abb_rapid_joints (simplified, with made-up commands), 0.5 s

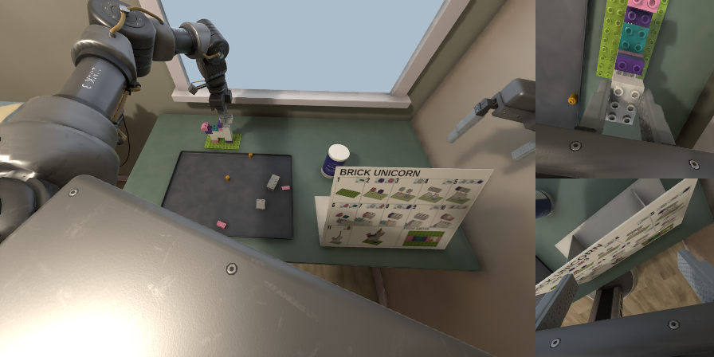R joints 130 30 -127 96 -72 32 150, 543 -287 387, 0 0 -100, 0 -100 0, 110. L joints 95 34 -125 58 -65 20 47, 626 437 150, 0 0 -100, 94 34 0, 30. Torso joints 765. Head 23 58. Camera 113 27 696, 48 20 -85, 39 -92 0
T_ROB_R: MoveAbsJ [130.1,29.9,-126.7,96.5,-72.0,32.2,150.5], v10, fine, tool0;
T_ROB_R: g_MoveTo 110.0;
T_ROB_L: MoveAbsJ [95.5,34.1,-124.9,57.9,-64.6,20.2,46.7], v10, fine, tool0;
T_ROB_L: g_MoveTo 30.3;
Set_torso [765.2];
Set_head [22.9,58.4];

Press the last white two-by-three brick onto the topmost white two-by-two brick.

T_ROB_R: MoveAbsJ [130.0,29.9,-126.7,96.4,-72.0,32.2,150.5], v10, fine, tool0;
T_ROB_L: MoveAbsJ [94.0,33.7,-124.6,57.5,-63.6,19.6,47.1], v30, fine, tool0;
T_ROB_L: g_MoveTo 24.7;
